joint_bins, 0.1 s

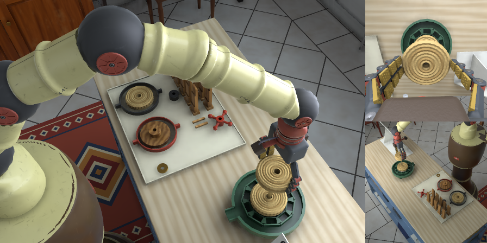R joints 34 36 18 75 0 51 -18, 602 -386 241, 0 1 -100, -27 -96 -1, 107. Torso joints 382. Base. Camera 127 -645 1163, 34 48 -81, 78 -62 -5

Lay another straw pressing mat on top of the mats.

128 131 130 127 128 124 128 185 128 128 128 128
